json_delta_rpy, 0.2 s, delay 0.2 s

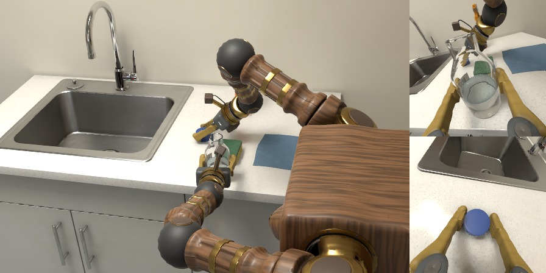R 483 -579 23, 77 -11 -63, -15 -99 0, 44. L 383 -378 57, 13 -98 -17, -99 -14 0, 68. Camera 35 882 927, 25 -82 -52, -97 -25 -6

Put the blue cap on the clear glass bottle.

{"right": {"position": {"x": -16.6, "y": 20.5, "z": 33.1}, "rotation": {"roll": 0.2, "pitch": -0.7, "yaw": 4.7}, "grip": 0.34}, "left": {"grip": 0.58}}
